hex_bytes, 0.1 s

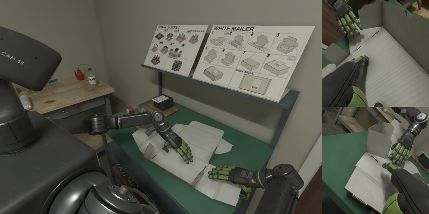R 282 618 402, -9 99 12, -80 -14 58, 96, tips 16 18 106, 26 140 100, 4 149 106, -17 142 101, -37 122 87. L 51 624 609, -3 100 5, -82 -5 58, 96, tips 16 -18 106, 26 -140 100, 4 -151 103, -17 -142 101, -37 -121 87. Base. Camera 1501, -1 48 88, 100 1 0

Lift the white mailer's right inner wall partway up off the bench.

7EC8727C68637F5812004800800800800800800800800800800800800800800800800800800800800800000800800800800800800800800800800800800800800800800800800
